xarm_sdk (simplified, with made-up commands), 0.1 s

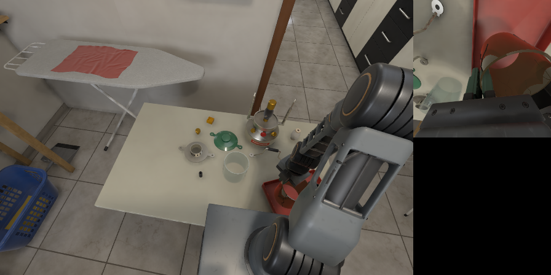R 342 -84 103, 0 0 -100, -76 -65 0, 6. Base. Camera 11 177 812, 56 8 -83, 15 -99 0
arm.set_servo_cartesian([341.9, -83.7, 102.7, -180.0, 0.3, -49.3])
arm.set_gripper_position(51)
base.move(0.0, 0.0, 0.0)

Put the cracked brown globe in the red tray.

arm.set_servo_cartesian([341.9, -83.7, 90.6, -180.1, 0.2, -49.3])
arm.set_gripper_position(44)
